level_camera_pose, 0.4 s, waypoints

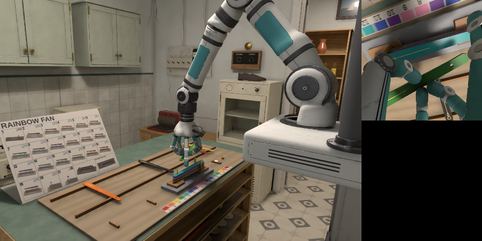R 30 370 1009, 1 100 0, -95 0 32, 15, tips 0 -15 132, 94 -31 143, 9 13 132, -9 13 132, -98 -32 141. Base. Camera 480, 0 21 98, 100 -2 0
R508593502501600500405500532015t500500500i500500500m500500500r500500500l500500500 B500500500

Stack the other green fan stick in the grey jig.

R505593488500600500418500558000t500502498m499498499r501498498l496499497
